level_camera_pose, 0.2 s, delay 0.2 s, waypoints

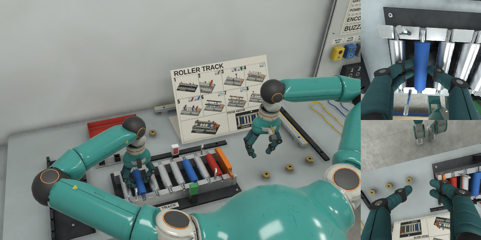R 269 831 889, -1 100 -1, -99 -1 -14, 35, tips 0 -26 145, 12 26 146, -12 26 146. L -136 939 853, 0 100 0, 95 0 31, 25, tips 0 22 145, 12 -21 147, -12 -21 147. Base. Camera 1003, 0 62 78, 100 0 0
R567708472499600499401499486035t500500500i500500500m500500500 L466735463500600500595500531025t500500500i500500500m500500500 B500500500

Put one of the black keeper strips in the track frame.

R567708472500600499401500487035t500499500i500499500m500499500 L466734463500600501595500531030t500503500i500497500m500498500
